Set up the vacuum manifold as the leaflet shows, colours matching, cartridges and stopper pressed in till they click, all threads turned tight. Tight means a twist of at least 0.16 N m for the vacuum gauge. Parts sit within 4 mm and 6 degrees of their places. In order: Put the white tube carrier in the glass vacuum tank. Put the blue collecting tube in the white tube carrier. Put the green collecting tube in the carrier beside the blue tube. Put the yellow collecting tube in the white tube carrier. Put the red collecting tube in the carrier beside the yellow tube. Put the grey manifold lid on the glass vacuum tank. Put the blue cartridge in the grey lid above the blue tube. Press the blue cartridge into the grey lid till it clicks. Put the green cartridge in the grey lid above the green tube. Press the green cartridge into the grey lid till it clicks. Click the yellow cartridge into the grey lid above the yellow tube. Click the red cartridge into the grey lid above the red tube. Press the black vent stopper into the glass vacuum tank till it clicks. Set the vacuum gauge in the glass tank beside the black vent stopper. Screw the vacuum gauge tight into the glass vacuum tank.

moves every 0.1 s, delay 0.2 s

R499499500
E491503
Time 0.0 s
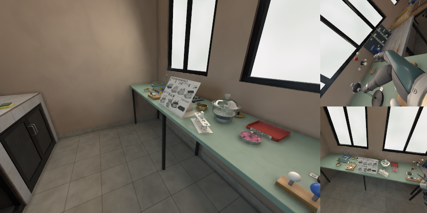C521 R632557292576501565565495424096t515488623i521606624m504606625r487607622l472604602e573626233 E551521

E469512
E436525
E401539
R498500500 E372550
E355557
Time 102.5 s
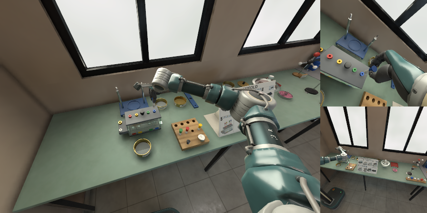C546 R489615382500600499471500596008t516536623i523560625m506560624r490543556l478542551e573569322 E488546

R501517495t501512496i499493498m499494498
R499512498502500500500t501511496i499494498
R499510499
R499509498t501512496i499493498m500493497
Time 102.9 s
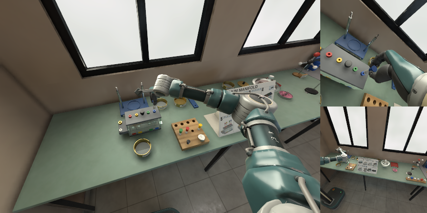C546 R490620381499600505471495596008t516536623i524560625m506560624r490543556l478542551e574573321 E488546

R500506498
Rt501514495i499492497m500493497
R500505499t501516494i498491497m500492497
Rt501518493i498490496m500491496
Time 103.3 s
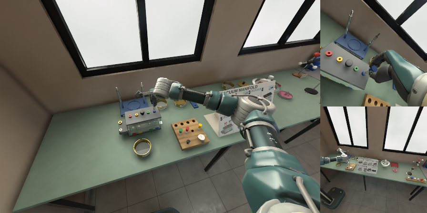C546 R490622382498600505471494596007t516536623i524559625m506559624r490543556l478542551e575574321 E488546

Ri498491497
hold
hold
hold
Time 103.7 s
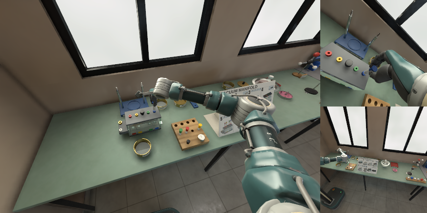C546 R490622382498600505471494596007t516537623i524559625m506560624r490543556l478542551e574574321 E488546

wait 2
R499502498
R499500498
R499499498
R500497498
hold
Rt501514495i498492497m500492497
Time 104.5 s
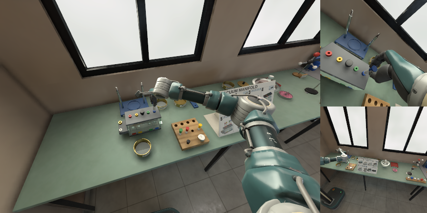C546 R490622381499600505471495596007t516537623i524559625m506560624r490543556l478542551e575574321 E488546

Rt501511497i498493498m500493498
R499499499
Rt501512496
hold
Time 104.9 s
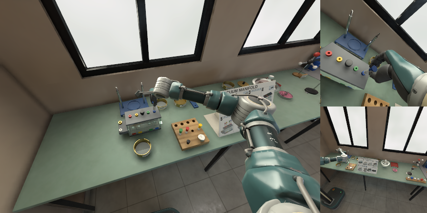C546 R490622381499600505471495596008t516536624i523559625m506559625r490543556l478542551e575573321 E488546

hold
R499494499
R499488499501500500500
R499485498502500500500
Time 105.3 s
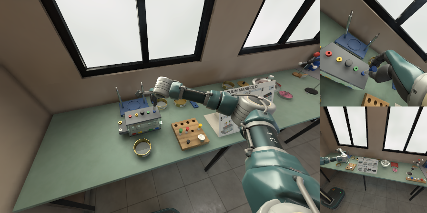C546 R490621381499600505471495596008t516536624i523559625m506559625r490543556l478542551e575573321 E488546

R499488497503500500500
R500493498
hold
hold
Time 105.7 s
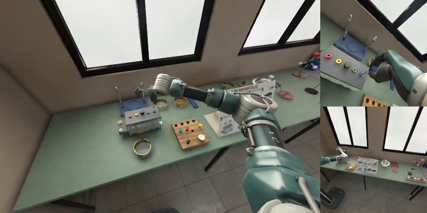C546 R490616381498600508471492595008t516536624i523559625m506559625r490543556l478542551e575572321 E488546

hold
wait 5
R498506499499500499500
R498513499498500499500
R498515499498500499500
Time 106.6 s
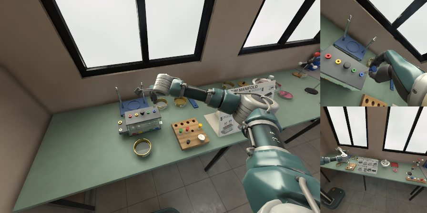C546 R490617381499600507471493595008t516536624i523559625m506559625r490543556l478542551e575572321 E488546

R499511499e498501501
R499508499
R499507499
R499507498t501513495m499493496
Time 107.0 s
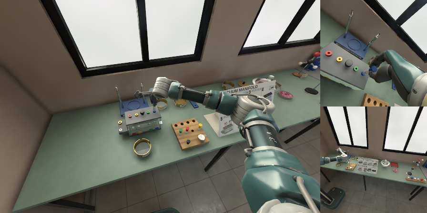C546 R490622381500600506471494596008t516536624i523559625m506559625r490543556l478542551e574573321 E488546

Rt501515495i499492497m499492496
Rt501518494i499491497m500491496
Rt501518493i498490496m500491496
hold
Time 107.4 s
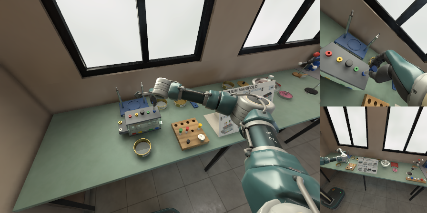C546 R489622382499600506471494596007t516536623i524558625m506559624r490543556l478542551e574573322 E488546

hold
R500505498
hold
hold
hold
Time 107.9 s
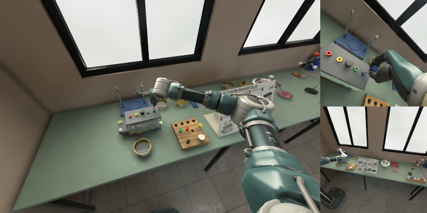C546 R489622382499600506471494596007t516536623i523558625m506559624r490543556l478542551e574573322 E488546

R500503498
R500501498
R500499498
R500498498
R500498498
hold
R499499499
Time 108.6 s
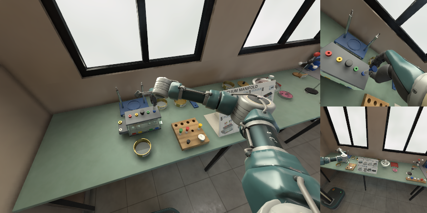C546 R490622381500600505471495596007t516536623i523558625m506559624r490543556l478542551e574573321 E488546

hold
hold
hold
hold
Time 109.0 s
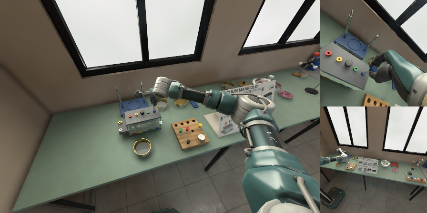C546 R490621381500600505471495596007t516536623i523558625m506559624r490543556l478542551e574573321 E488546

R499494498
R499488498501500500500
R499485498502500501500
R499487498502500501500
hold
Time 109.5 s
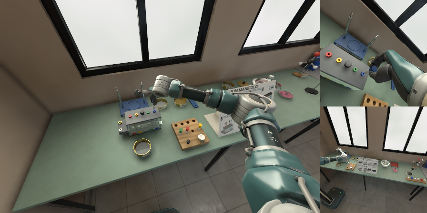C546 R489618381499600507471493595007t516536623i523558625m506559624r490543556l478542551e575572321 E488546

R499496499501500500500
hold
hold
hold
hold
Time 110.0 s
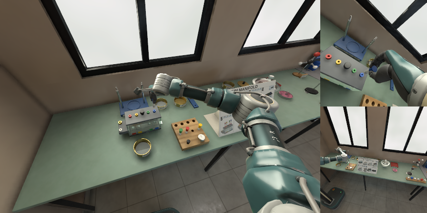C546 R489616381499600508471492595007t516536623i523558625m506559624r490543556l478542551e575571321 E488546

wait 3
R499507499499500500500
R499514500
R499516500499500499500
R500513499
R499510498
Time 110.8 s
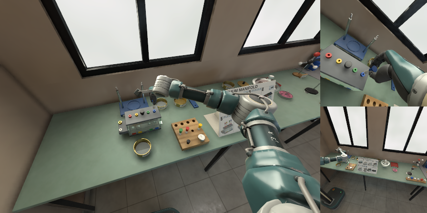C546 R489620382499600507471493595007t516536623i523558625m506559624r490543556l478542551e574573321 E488546

R499509498
hold
R500509499
hold
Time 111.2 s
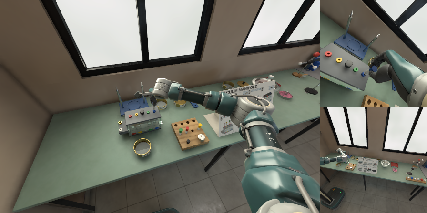C546 R489622382499600508471492595007t515536623i523558625m506559624r490543556l478542551e574574322 E488546

R500509498
Rt500517494
hold
hold
hold
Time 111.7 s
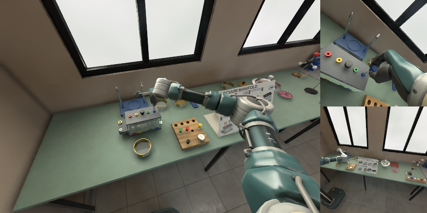C546 R489622383499600508471492595007t515536623i523558625m506559624r490543556l478542551e574574322 E488546

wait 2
R500503498
R500498498500500500500
R499492498e503494500
R499487498501500501500
R499483497501500502500
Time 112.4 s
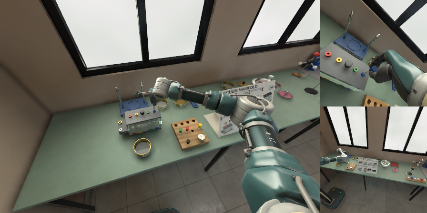C546 R489621382499600507471493595007t515536623i523558624m506559624r490543556l478542551e574573321 E488546

R500487496
R500491497t500511497i499494498m500494497
hold
hold
